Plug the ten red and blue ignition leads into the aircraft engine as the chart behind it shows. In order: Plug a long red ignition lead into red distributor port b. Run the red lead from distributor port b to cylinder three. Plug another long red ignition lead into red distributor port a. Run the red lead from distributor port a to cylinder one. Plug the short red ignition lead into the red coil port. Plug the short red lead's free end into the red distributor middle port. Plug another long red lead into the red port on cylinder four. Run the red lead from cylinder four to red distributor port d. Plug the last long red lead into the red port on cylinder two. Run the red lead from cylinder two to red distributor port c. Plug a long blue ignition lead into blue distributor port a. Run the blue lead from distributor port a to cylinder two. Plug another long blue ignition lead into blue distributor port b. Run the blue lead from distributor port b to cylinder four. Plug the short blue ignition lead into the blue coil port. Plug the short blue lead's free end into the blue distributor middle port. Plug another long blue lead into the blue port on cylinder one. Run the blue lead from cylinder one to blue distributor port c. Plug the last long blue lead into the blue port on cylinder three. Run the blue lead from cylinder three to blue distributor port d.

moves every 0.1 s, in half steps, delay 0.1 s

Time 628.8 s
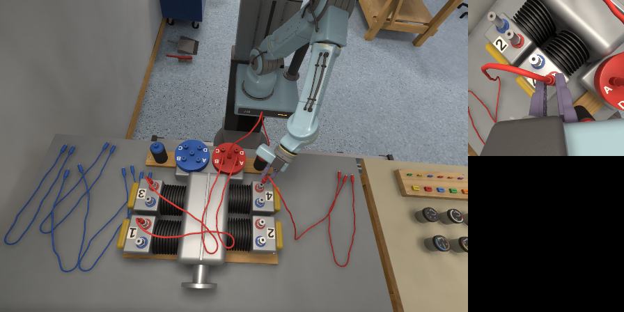C562 R540666318462577449420500560012e569579409

hold
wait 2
R501500502
R502506503499500498500
R501512504498500497500
R499520503
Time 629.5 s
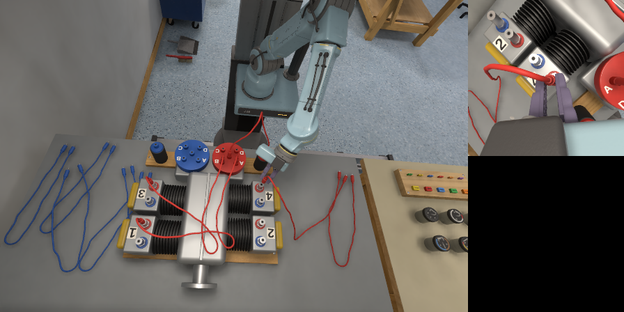C562 R541667318462577449420500560012e570579409

R500522500
R500522500
R500518500
R500518500
R502520499
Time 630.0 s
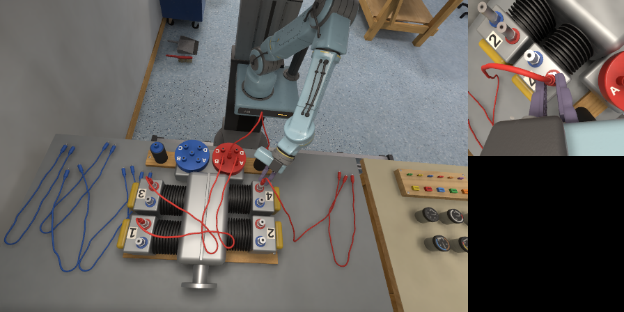C562 R540672318463577448420502560013e572581406

R502520499
R502520499
R502518499
hold
R502504499e487498499
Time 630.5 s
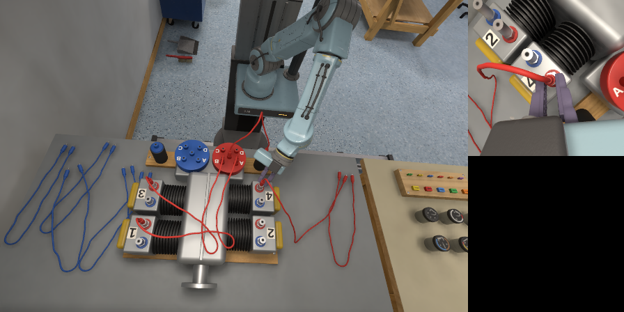C562 R540674318462576448420501560012e575582405

R503498501e483494504
R503496501e488494503
hold
hold
hold
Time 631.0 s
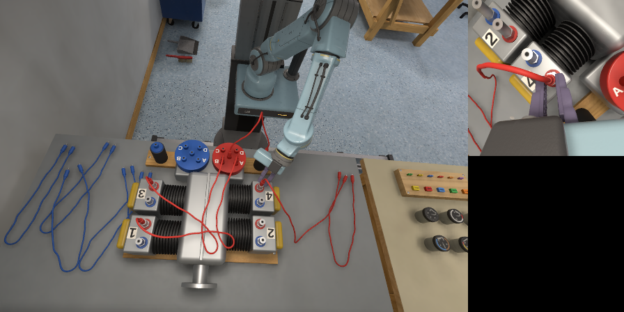C562 R540674318463577449420501560012e573582405

R503496501500500500510
R503496501500500500509
hold
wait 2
R503500498
R509482503
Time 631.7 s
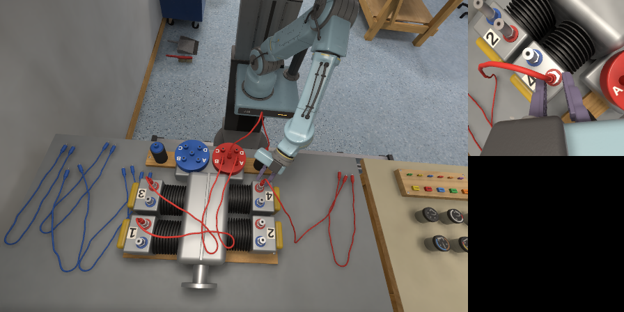C562 R541674318463577449420501560022e572582406

R517450518
R534434530505500497500
R560444533514498493500
R581472525522494490500
R596494523529492486500
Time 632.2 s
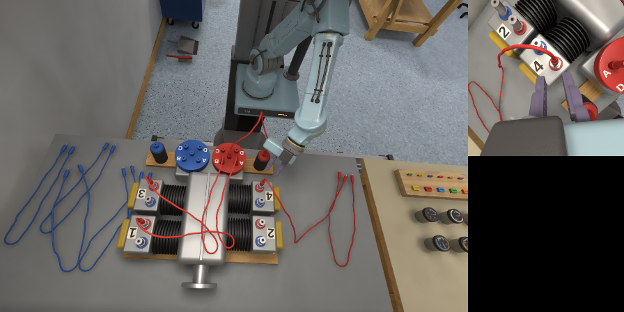C562 R548662323465580452420501560022e568575415

R601508522532492484500
R603512521534492482500
R605514522534492482500
R603512521534492482500
R603514521534492482500
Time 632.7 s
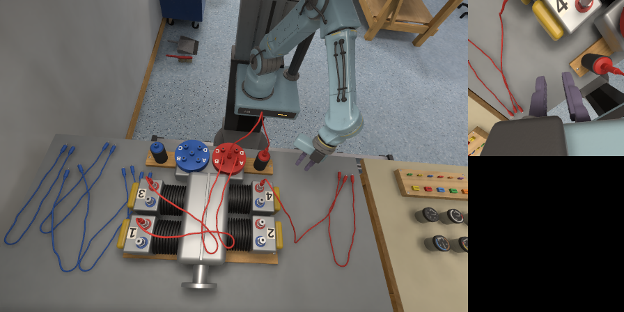C562 R575663330480595475415496553022e568576413

R603516521534492482500
R600520521534492482500
R597526520534492482500
R593530520532492484500
R591536522534490482500
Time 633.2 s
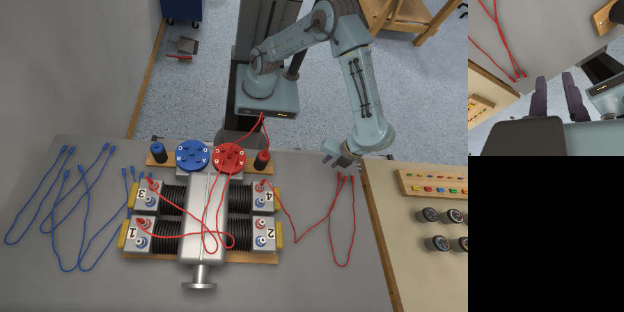C562 R602667336495600504411494546022e574584402

R584542519534492482500
R579552518534492482500
R573562516532492484500
R566570516532492484500
R562580514532492484500
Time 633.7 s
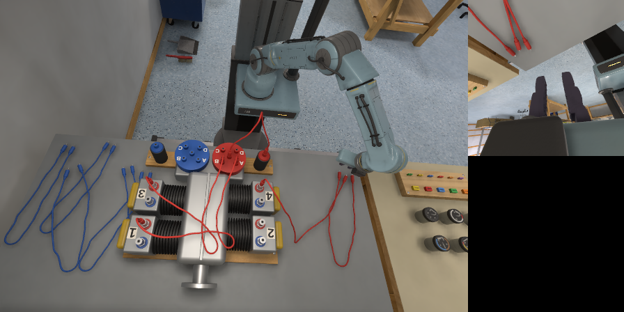C562 R624679341508593535407495536022e581600388

R559586514532494484500
R552586514529494483500
R544584512526494485500
R532578508519496490500
R518572505
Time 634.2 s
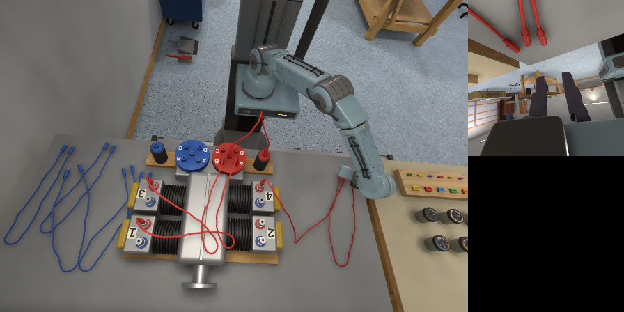C562 R639701345517578560404499529022e587626374

R506550501503500498500
R500522500
hold
hold
hold
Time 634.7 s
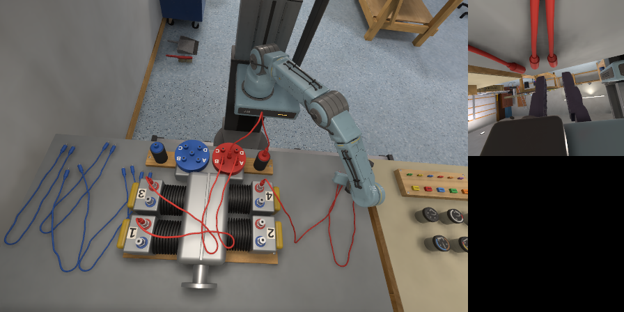C562 R641712346519574564404500528022e589636371

R499510510511500495500
R502520521522500493500
R499528517518500495500
R499526513511500498500
R500522507
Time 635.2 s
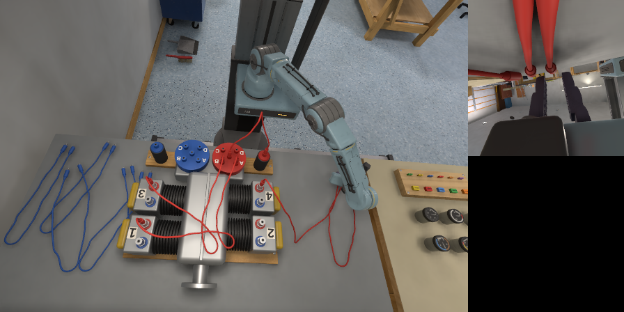C562 R641716349521566572404500528022e588642369

R499522503
hold
R500504500
hold
hold
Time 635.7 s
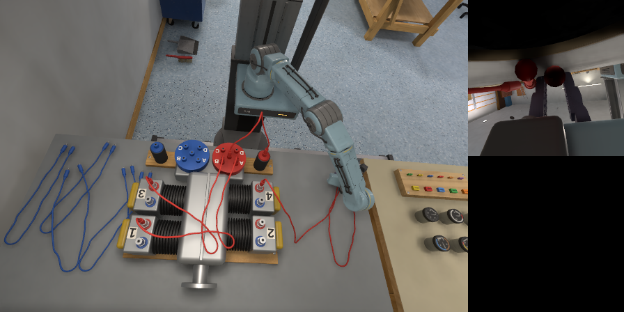C562 R641720350522565573404500528022e588645369

R500504500500500500479
hold
hold
hold
hold
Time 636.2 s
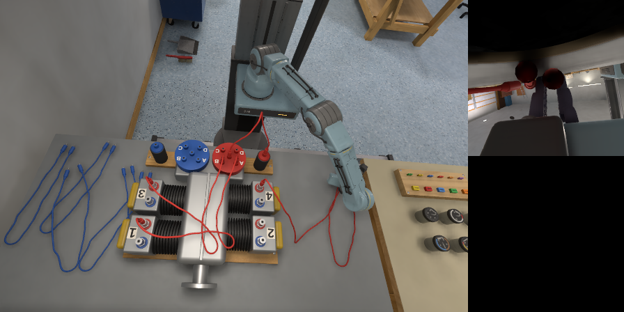C562 R641720350522564573404500528013e588645369

hold
R500482500
R500446500
R498412504496500501500
R494404509490498499500
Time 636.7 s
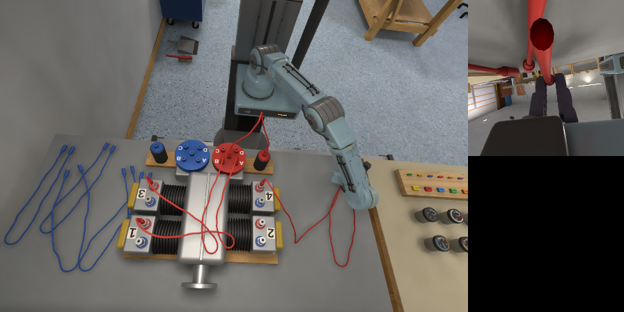C562 R641712350522565573404500529012e588641369

R490400514484494498500
R487398520478492500500
R485398524474492500500
R485398524474492500500
R482396524472492502500e474400563
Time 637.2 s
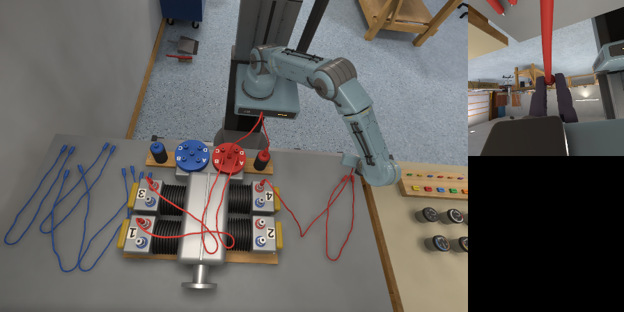C562 R638685354519577560403506523012e583613380

R482396524472490502500
R479398523471490500500
R478398524471490500500
R467404526469490501500
R458408528467490500500
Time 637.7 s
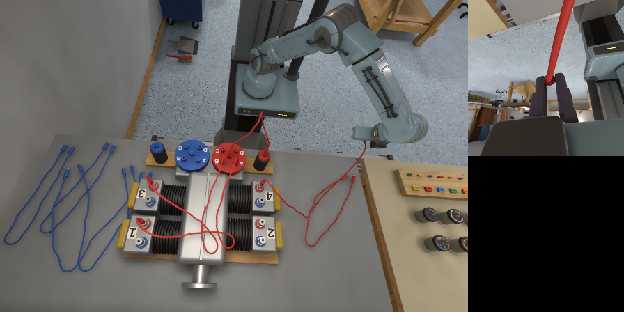C562 R632657361514591539401510512013e576587399

R447414532464490500500
R438426533464490500500
R430442532465490501500
R423454532465490501500
R413462536464488500500
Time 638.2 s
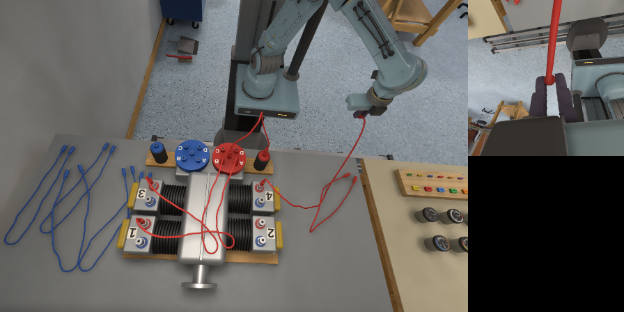C562 R616637369513599508401513499013e564569426

R406474536464488500500
R401486534465490501500
R398494534465490501500
R396500528467490500500
R396506521469492501500
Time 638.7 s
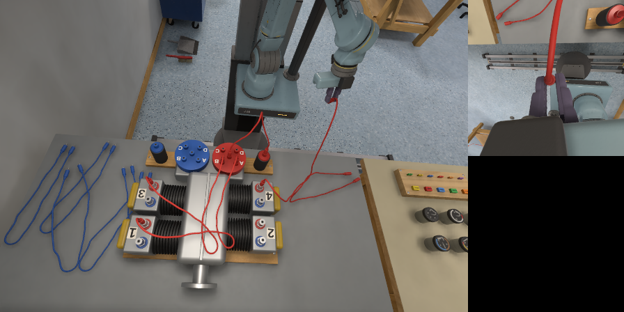C562 R589633378514596476402511484013e551562459

R396514513469492501500
R396520506471492500500
R394528496474492500500
R396534484477494501500
R410538476481496500500
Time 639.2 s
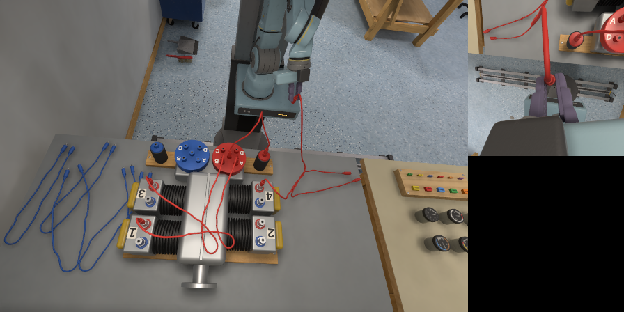C562 R561638379517587453404506474013e545564479

R421540471484496501500
R430540467489498502500
R445536467493498500500
R452534467494498499500
R455534468496498501500
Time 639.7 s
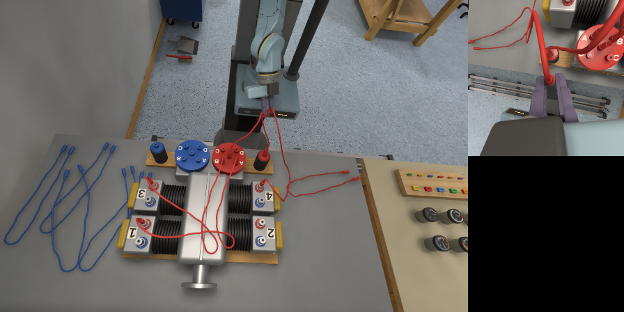C562 R542648371519581444404503471013e539563470

R457534468496500501500
R460532471496500501500
R461528473494498502500
R460526471494498502500
R459534470494498502500
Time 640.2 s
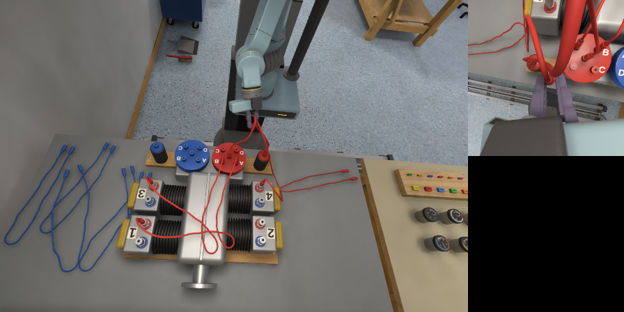C562 R531657363520579441405501470013e546563450

R454548466494498502500
R456556469496498501500
R471562481497500499500
R488554493
R499530498
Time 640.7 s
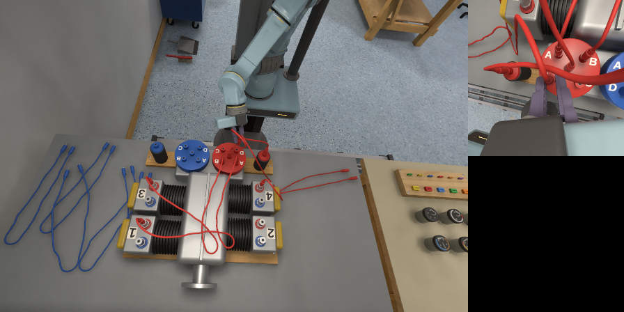C562 R521671356520576439405500469013e555570421

R500506500
hold
hold
R500506500
R500512500
